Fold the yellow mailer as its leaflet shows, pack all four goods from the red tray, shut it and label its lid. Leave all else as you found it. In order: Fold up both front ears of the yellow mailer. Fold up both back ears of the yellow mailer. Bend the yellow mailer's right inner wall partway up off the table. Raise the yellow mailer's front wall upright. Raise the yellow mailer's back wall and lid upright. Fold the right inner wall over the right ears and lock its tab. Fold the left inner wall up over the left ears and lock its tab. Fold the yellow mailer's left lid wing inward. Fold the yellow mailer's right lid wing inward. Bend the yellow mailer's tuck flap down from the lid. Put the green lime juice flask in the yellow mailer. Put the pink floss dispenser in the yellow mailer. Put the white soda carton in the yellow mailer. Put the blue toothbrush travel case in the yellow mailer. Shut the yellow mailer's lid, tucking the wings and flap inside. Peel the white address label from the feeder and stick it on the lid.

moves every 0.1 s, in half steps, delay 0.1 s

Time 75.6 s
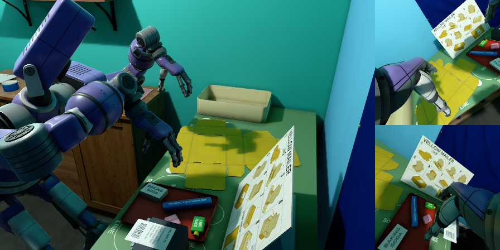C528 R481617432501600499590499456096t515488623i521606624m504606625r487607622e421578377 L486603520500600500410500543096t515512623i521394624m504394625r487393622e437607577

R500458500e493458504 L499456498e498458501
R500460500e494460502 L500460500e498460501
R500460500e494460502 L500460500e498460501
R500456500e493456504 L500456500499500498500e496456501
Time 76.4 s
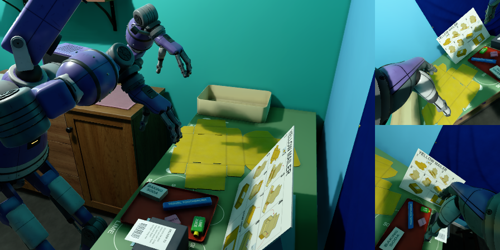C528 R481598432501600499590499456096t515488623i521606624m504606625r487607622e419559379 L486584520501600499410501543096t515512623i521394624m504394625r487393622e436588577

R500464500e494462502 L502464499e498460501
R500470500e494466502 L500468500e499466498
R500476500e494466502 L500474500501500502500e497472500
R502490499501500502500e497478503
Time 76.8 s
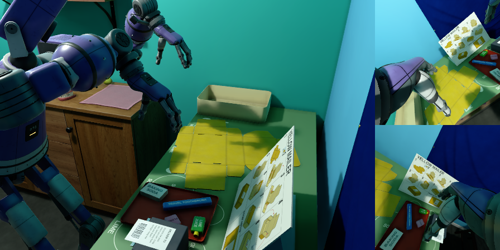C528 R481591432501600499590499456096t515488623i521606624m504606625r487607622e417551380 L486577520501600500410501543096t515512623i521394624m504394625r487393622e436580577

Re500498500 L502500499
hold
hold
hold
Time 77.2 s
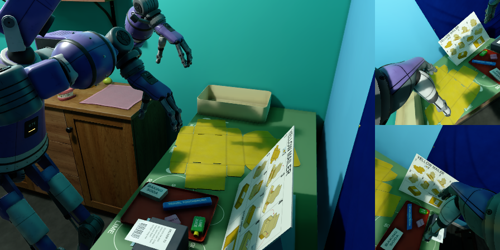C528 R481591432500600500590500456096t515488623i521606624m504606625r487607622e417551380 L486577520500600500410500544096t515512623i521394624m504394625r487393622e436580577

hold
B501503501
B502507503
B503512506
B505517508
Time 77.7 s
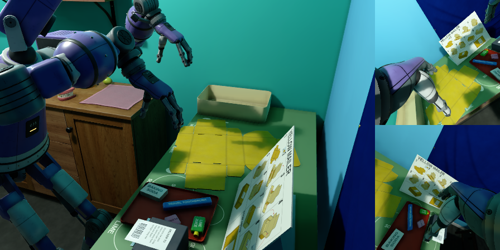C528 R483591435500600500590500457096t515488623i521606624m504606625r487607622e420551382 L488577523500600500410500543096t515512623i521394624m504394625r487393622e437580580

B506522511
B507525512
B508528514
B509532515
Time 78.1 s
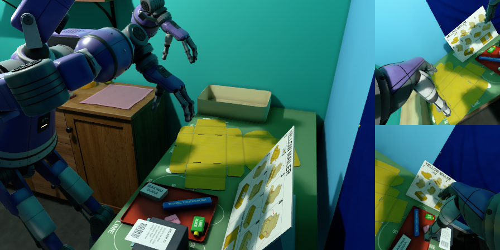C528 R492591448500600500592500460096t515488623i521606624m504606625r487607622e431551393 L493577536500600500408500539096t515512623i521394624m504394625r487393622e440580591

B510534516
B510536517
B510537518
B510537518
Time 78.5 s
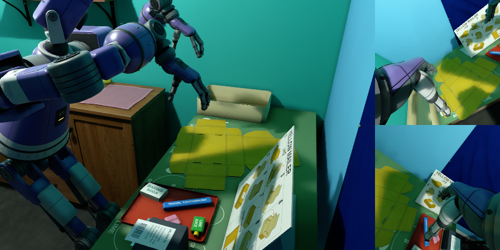C528 R504591467500600500594500465096t515488623i521606624m504606625r487607622e445551409 L500577555500600500406500535096t515512623i521394624m504394625r487393622e445580607

B510537518
R500500500 B510536517
B510534516
B509532515
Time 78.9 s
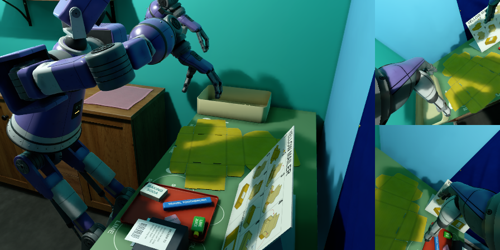C528 R515591487500600500595500470096t515488623i521606624m504606625r487607622e459551425 L507577575500600500405500530096t515512623i521394624m504394625r487393622e448580624

B508528514
B507524512
B506521510
B505517508
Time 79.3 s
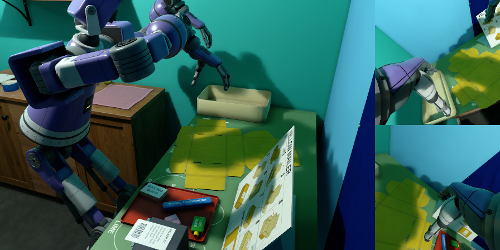C528 R522591501500600500596500474096t515488623i521606624m504606625r487607622e469551438 L510577589500600500403500526096t515512623i521394624m504394625r487393622e450580635

B503512506
B502507504
hold
hold
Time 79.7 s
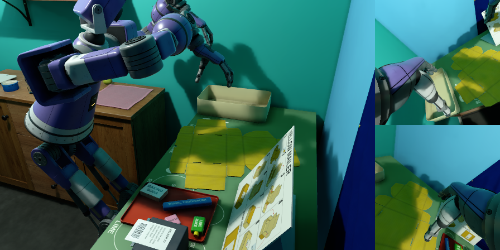C528 R524591506500600500597500475096t515488623i521606624m504606625r487607622e471551442 L511577593500600500403500525096t515512623i521394624m504394625r487393622e451580639

hold
Lm500503500
Li498500500m500520498r500513502
Li496500500m500547483r501546492
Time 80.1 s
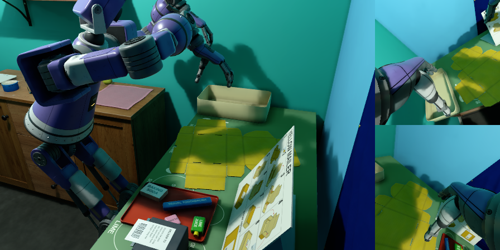C528 R524591506500600500597500475096t515488623i521606624m504606625r487607622e471551442 L511577593500600500403500525096t515512623i521394624m504401625r487397622e451580639

Li495500500m502555459r502560468
Lm503537455r502547450
Li498500500m502513469r502520459
Lr501504480
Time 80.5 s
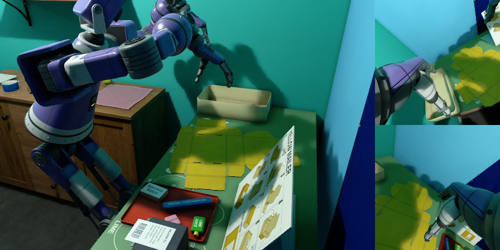C528 R524591506500600500597500475096t515488623i521606624m504606625r487607622e471551442 L511577593500600500403500525071t515512623i516396624m506456578r490460576e451580639

Lr500501493
Lr500499495
Rm500497500
Ri498500500m500480498r500487501
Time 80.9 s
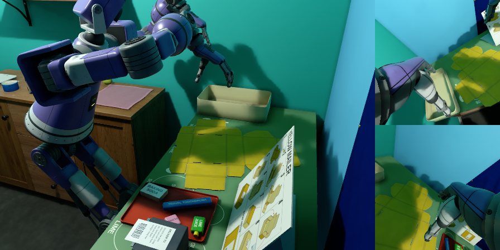C528 R524591506500600500597500475096t515488623i521606624m504606625r487607622e471551442 L511577593500600500403500525072t515512623i515394624m506456575r490460567e451580639

Ri496500500m501453483r500460494
Ri495500500m502445459r502440468
Rm502463455r503451451
Ri498500500m501487469r503478455
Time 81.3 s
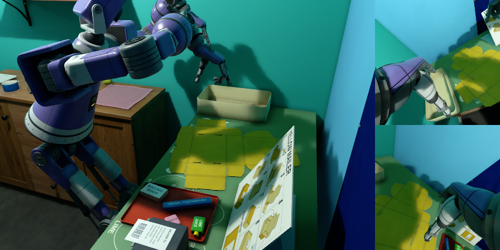C528 R524591506500600500597500475072t515488623i516604624m506546587r489544591e471551442 L511577593500600500403500525072t515512623i515394624m506456575r490460566e451580639

hold
hold
Rr500500497
R498502501501500502500
R495506507505500503500
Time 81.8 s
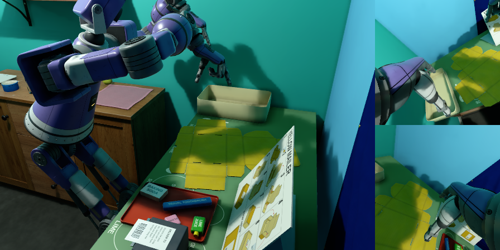C528 R524591506500600500597500475072t515488623i515606624m506544575r490540566e471551442 L511577593500600500403500525072t515512623i515394624m506456575r490460566e451580639

R492514515514500507500
R486522526523500511500
R479526537533500516500e500528484
R470530545544500523500e497536479
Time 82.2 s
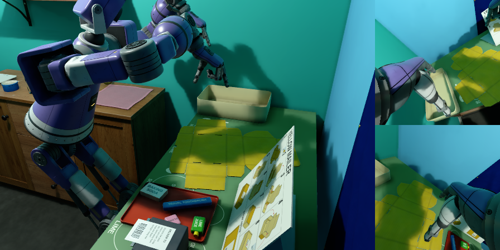C528 R521595511493599513596510476072t515488623i515606624m506544575r490540566e472556440 L511577593500600500403500525072t515512623i515394624m506456575r490460566e451580639

R465528552551504527500e497544479
R458522558560506532500e496556477
R452512563568510538500e492568473
R452494561574516544500e486572469
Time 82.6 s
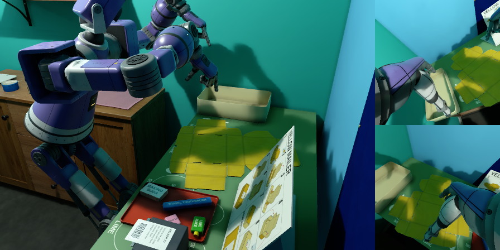C528 R512600524474582551590539483072t515488623i515606624m506544575r490540566e471567435 L511577593500600500403500525072t515512623i515394624m506456575r490460566e451580639

R455476558582520553500e481576469
R462458547585524561500e474584470
R472440532592530571500e465590469
R486422512597534580500e457592469
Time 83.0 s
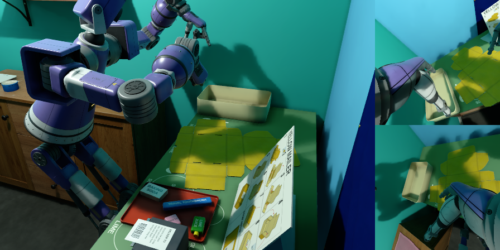C528 R502591538464523590564577506072t515488623i515606624m506544575r490540566e466585429 L511577593500600500403500525072t515512623i515394624m506456575r490460566e451580639

R507408486599534586500e452590473
R525404459599532591500e449584478
R541408440597528596500e450576485
R552422425592522592500e455566494
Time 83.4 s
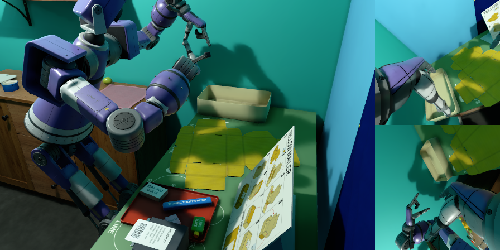C528 R506568533500443582516581556072t515488623i515606624m506544575r490540566e455602424 L511577593500600500403500525072t515512623i515394624m506456575r490460566e451580639

R559440416589518589500e459558499
R564460409584514589500e463552503
R564482412579510587500e467548508
R562508419575508586500
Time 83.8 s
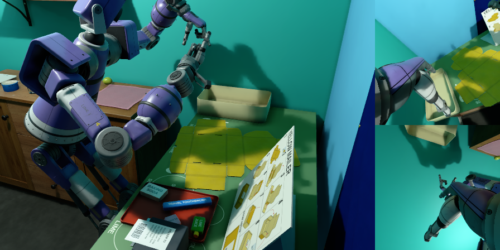C528 R521556513557425533486531594072t515488623i515606624m506544575r490540566e448612424 L511577593500600500403500525072t515512623i515394624m506456575r490460566e451580639

R557534426571504587500
R548556437565500586500e472538511
R536574447561496588500e471534509
R524588460557494586500e471534509
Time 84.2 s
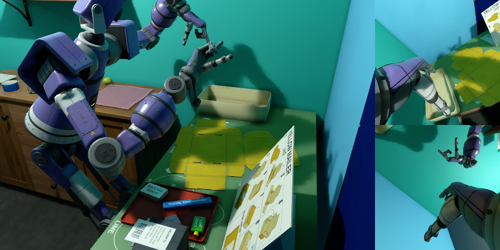C528 R534566496595468502488471595072t515488623i515606624m506544575r490540566e442620426 L511577593500600500403500525072t515512623i515394624m506456575r490460566e451580639

R509598474550492584500e470532511
R494606484544490584500e467530511
R478608490537490579500e464528508
R465612493532490576500e461528505
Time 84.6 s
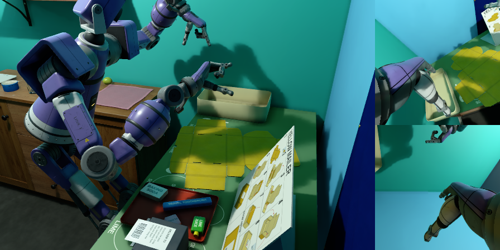C528 R535590491596528508512439578072t515488623i515606624m506544575r490540566e434626427 L511577593500600500403500525072t515512623i515394624m506456575r490460566e451580639

R452610494525488571500e457526503
R444604491517488565500e455520500
R434602489510486560500e452518497
R429594485506484553500e454516496
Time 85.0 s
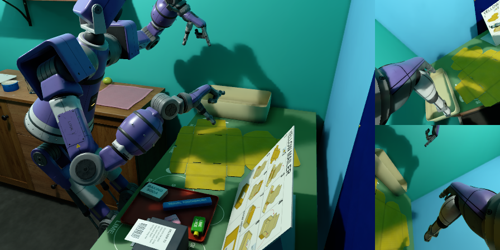C528 R523615490569569523538439570072t515488623i515606624m506544575r490540566e425631428 L511577593500600500403500525072t515512623i515394624m506456575r490460566e451580639

R426582485504484547500e454512496
R427570484503484543500e456508496
R434558486502484533500e462506496
R441548488502484527500e466504495
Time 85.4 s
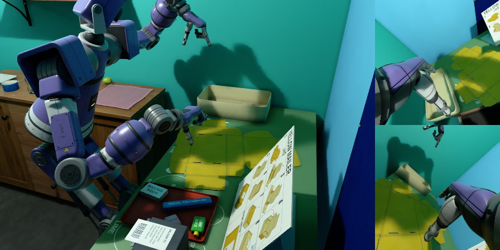C528 R506633487539586532548451573072t515488623i515606624m506544575r490540566e415633427 L511577593500600500403500525072t515512623i515394624m506456575r490460566e451580639

R450534488501486523500e475502496
R461524492500490516500e482500497
R475516496501494510500e487500498
hold
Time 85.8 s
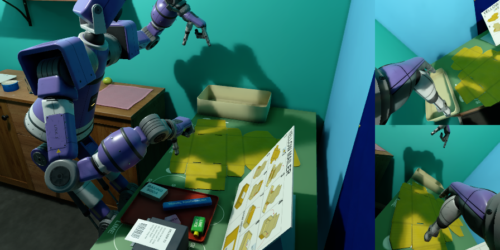C528 R495640485524590536548457577072t515488623i515606624m506544575r490540566e410634426 L511577593500600500403500525072t515512623i515394624m506456575r490460566e451580639

hold
R500500500
hold
hold
R500510500497500503500t500505501i500495501 L498536491499512498500t500495501i500505501
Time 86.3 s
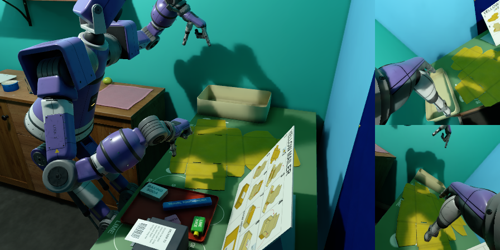C528 R495640485522590536548457577072t515488623i515606624m506544575r490540566e410633426 L511577593500600500403500525072t515512623i515394624m506456575r490460566e451580639

R500520500494500502500t500511502i500489502 L494574481497524497500t500489502i500511502
R502528499493500504500t500512501i500488501 L493592477497528497500t500488501i500512501
R502530499491500505500t500511499i500487494 L494588478497528497500t500489499i500513494
R500534500490500506500t500510494i500489490 L493590477497528497500t500490494i500511490
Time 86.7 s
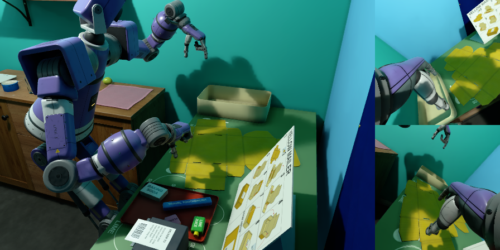C528 R495646485520593532549463579050t515501624i515590624m506544575r490540566e410634426 L510594589502600498410503543050t515499624i515410624m506456575r490460566e448599635

R500540500490500506500t500511487i500495492 L493594477496530495500t500489487i500505492
R502540499490500506500t500504493i500496492 L491592478495530497500t500496493i500504492
R502540499490500506500t500502494i500496494 L491592478496530498500t500498494i500504494
R502540499490500506500t500502497i500498499 L493590477497528497500t500498497i500502499
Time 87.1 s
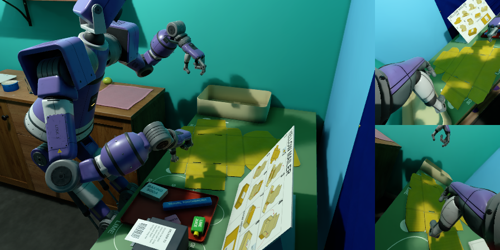C528 R495655484515596524550472582037t516511615i516581612m506544575r490540566e411634427 L509615584504600494422507562037t516489615i516419612m506456575r490460566e439616628

R500540500490500506500t500506497i500497501m500500498r500501499 L494592478497528497500t500494497i500503501m500500498r500500499
R500540500490500506500t500501499i500500499m501500500r500501500 L494594478497530497500t500499499i500500499m500500499r500500499
R500538500490500506500t500502501i500496498m500500499r500500499 L493592477496530495500t500498501i500504498m500500499
R500534500491500505500t500505501i501494498m500500497r500500497 L493590477496528495500t500495501i501506498m500500497r500500497
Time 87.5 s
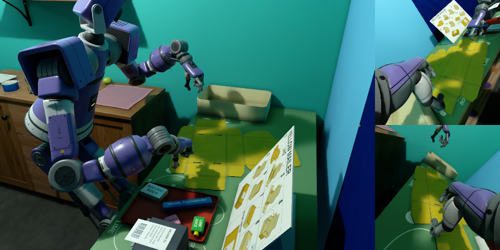C528 R495663484510598517551480583032t516514612i515579611m506544574r490540565e412635428 L507635578505599491437510577032t515486612i515421611m506456573r490460565e431625622

R500530500494500502500t500499497i500502499m500500501r500500501 L493592477497528497500t500501497i500498499m500500501r500500501
R502524499496500501500t500499499i500502500m500500501 L493592480497528497500t500501499i500498500r500500501e483524475
R500520500t500497498i499504500m500500502 L493592480496530495500t500503498i499496500r500500502
R500516500498500501500t500498499 L494590478496528495500t500502499
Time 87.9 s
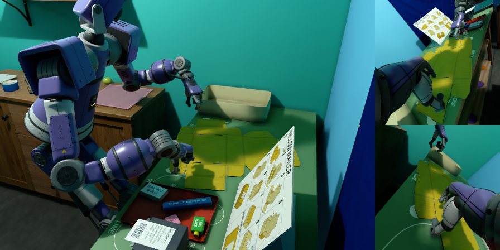C528 R495669484509599513552484584032t515515611i516579611m506544574r490540566e412636430 L506655574505599487455514588032t515485611i516421611m506456574r490460566e426630617

R500518500 L494584478499526496500
R500518500 L495568486500518497500
R500518500 L498552491499510498500
R500516500 L500540497
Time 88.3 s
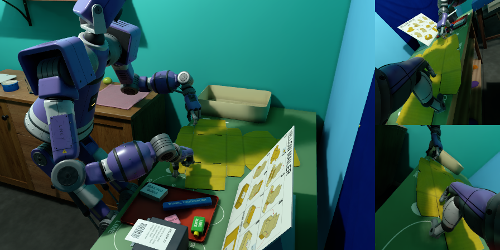C528 R495673484508599513552485584034t516513610i515580611m506544574r490540566e412636430 L505670570505599485468516594034t516487610i515420611m506456574r490460566e426632614

R500514500 L500534500500502500500
R500512500 L500522500
hold
hold
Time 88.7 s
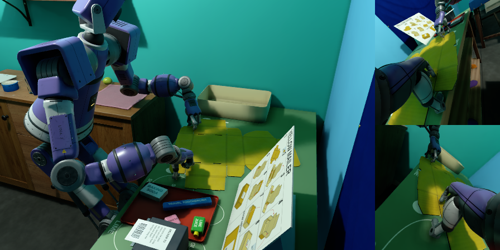C528 R494674484508599513552485584033t515514608i515580611m506544574r490540566e412636431 L505674570505599486469515594033t515486608i515420611m506456574r490460566e427633613

hold
R501506507 L498508494t499501502
R502504514t499499502 L497506487
R500504518 L495504483
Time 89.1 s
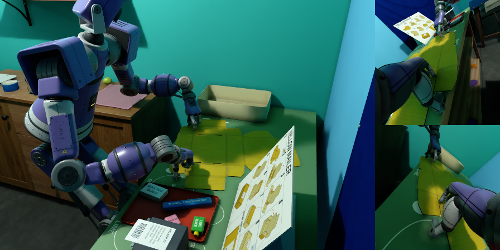C528 R495674485508599512552485584033t515514609i515580611m506544574r490540566e412637431 L505674569505599486469515594033t514486609i515420611m506456574r490460566e426633613

R499502517504500499500 L494502484496500498500t501501502
R498500510515500492500 L495500491483500496500
R497496503525500486500t502499501 L496496498472500493500t502501502
R497492500527500485500e464506505 L497490500475500493500
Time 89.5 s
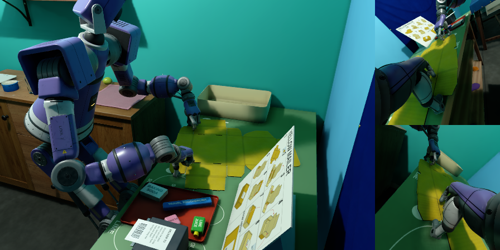C528 R495673487513597521551475582034t513513610i515580611m506544574r490540566e409637431 L504672567508597476470525592034t513487610i515420611m506456574r490460566e424634611

R498488501521500487500t503500501 L499486498483498496500t503500501
R500480506512500492500t504500501 L499476496487498498500t504499500
R501470507507500496500t503502500 L496466493490500498500
R501460513506500498500t503503499 L497460487490500498500t503497499e496504495
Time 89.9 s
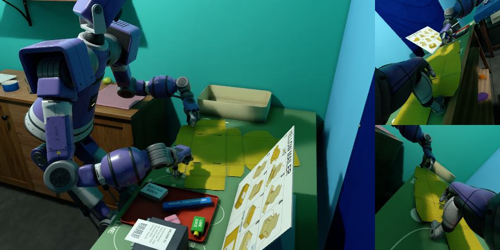C528 R495668487519593530549464580037t514510611i515580611m506544574r490540566e406637432 L504667567511594468471534589036t514490611i515420611m506456574r490460566e422634611

R500456521507500496500t503504498 L497458479490500498500t504496498e495506491
R502456530509500495500t504505498 L495456470489500496500
R503462537509502498500t504505498 L495462464489498496500t504495498
R506468543507506499500t504504498 L496470459492492499500
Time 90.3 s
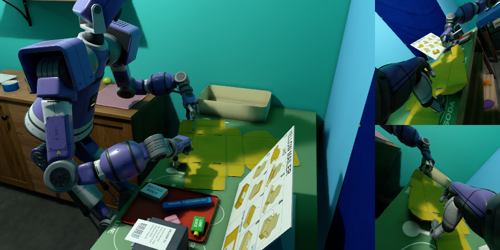C528 R495658491522592534548460578033t515513609i515580611m506544574r490540566e407637432 L503658562514592462472540587033t516486609i515420611m506456574r490460566e422635610

R507478547504510499500t504502499 L497480454494486500500t503498500
R508492549502520499500t504500500 L499496453497478500500t503500500
R510506547502528499500t502499502 L499512453498472501500t502501501
R511520546502534499500 L500522455498466501500t500503502
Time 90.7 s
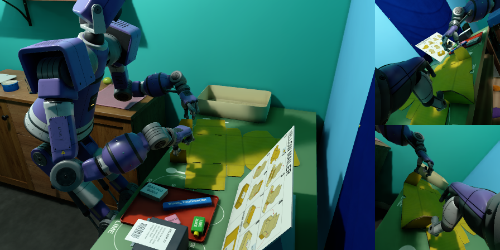C528 R497655501527591532558458570028t519519606i515580611m506544574r490540566e407641439 L503655553519591463459541581027t520480606i515420611m506456574r490460566e417638604

R513530545500538500500t499494503 L503528455497464500500t498507503
R513522542502540499500t499496502 L501520456499462498500t498504502
R510522539502540499500t498497501 L500522460499462498500t497503502e452516433
R509530537502536499500e468514584 L500530463499464498500t498502501e455510443
